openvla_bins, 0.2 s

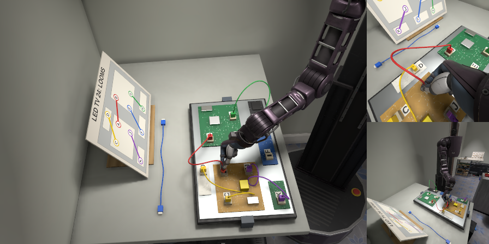R 135 145 1078, -23 95 22, -40 -29 87, 0, tips 13 33 105, 14 43 105, 6 38 53, -8 36 47, -18 35 43. Base. Camera 1040, -6 -62 -78

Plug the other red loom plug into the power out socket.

129 128 127 129 137 138 0 128 128 128 128 128 128 128 128 128 128 128 128 128 128 128 128 128 128
